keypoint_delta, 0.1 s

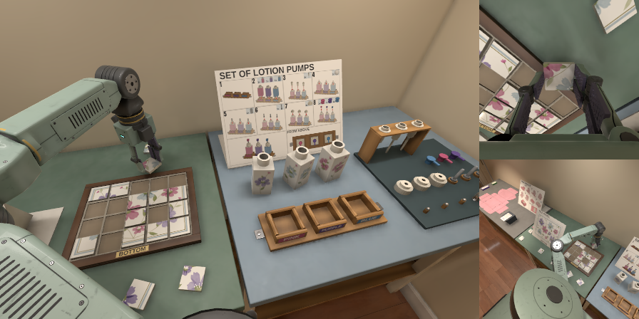R -275 456 490, 0 100 0, 52 0 86, 47. Base. Camera 513, 0 68 74, 100 0 0

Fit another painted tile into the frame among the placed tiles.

R494495475486500516513500480 B500500500
